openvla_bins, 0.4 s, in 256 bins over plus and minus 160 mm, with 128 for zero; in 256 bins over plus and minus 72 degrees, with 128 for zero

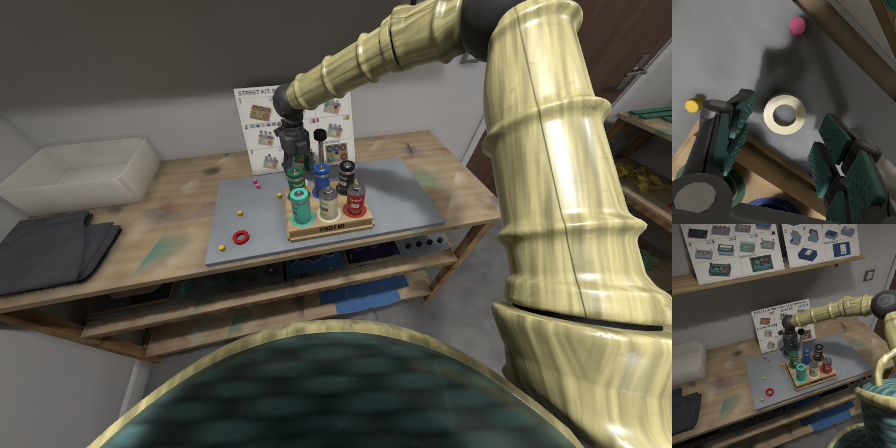R -128 -184 790, 0 64 76, 82 -44 37, 62. Camera 1379, 0 -65 -76

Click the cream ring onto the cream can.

129 133 133 128 128 128 141
